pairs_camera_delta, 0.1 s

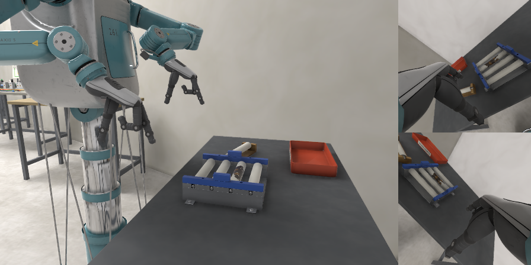R -161 12 632, 1 97 24, 99 3 -15, 72, tips 15 -12 123, 16 105 124, 6 44 74. L -48 -105 937, 0 97 24, -99 -3 15, 72, tips 15 12 123, 16 -106 124, 6 -44 74. Base. Camera 359, 0 -97 -24

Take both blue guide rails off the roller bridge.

R: position x=+0 y=+0 z=+0 rotation rx=-0.1 ry=+0.0 rz=+0.0 thumb thumb_x=+0 thumb_y=+0 thumb_z=+0 index index_x=+0 index_y=+0 index_z=+0 middle middle_x=+0 middle_y=+0 middle_z=+0 | L: position x=+0 y=+0 z=+0 grip=-1 thumb thumb_x=+0 thumb_y=+0 thumb_z=+0 index index_x=+0 index_y=+0 index_z=+0 middle middle_x=+0 middle_y=+0 middle_z=+0 | base forward=+11 left=+9 turn_left=-6.8
